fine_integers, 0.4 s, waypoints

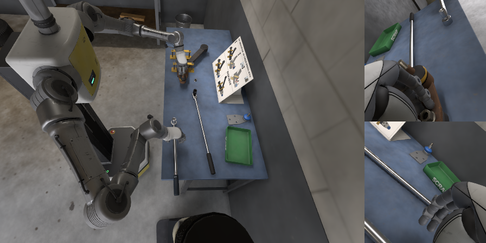R 486 -226 146, 0 0 -100, 99 17 0, 43, tips 14 21 134, 25 81 135, 7 80 136, -11 81 131. L 568 344 94, 0 2 -100, -32 95 1, 23, tips 15 -31 134, 26 -70 135, 7 -70 135, -11 -44 71. Base. Camera 442 -614 1025, 10 49 -87, 99 -8 7
48630,-22626,14556,-20230,-24029,-50,4306,1372,2104,13408,2505,8052,13503,653,8007,13553,-1129,8106,13093,56751,34393,9377,-5067,30974,235,2271,1541,-3130,13390,2577,-7023,13497,700,-7019,13514,-1070,-4383,7117,0,0,0

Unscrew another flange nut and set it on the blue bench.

48621,-22674,14538,-20222,-24020,-59,4322,1350,2013,13451,2507,8047,13505,653,8095,13563,-1132,8100,13095,56983,34405,9655,7802,30427,-10,2328,1557,-3127,13394,2587,-7099,13489,702,-7030,13523,-1071,-4381,7125,-7,10,3
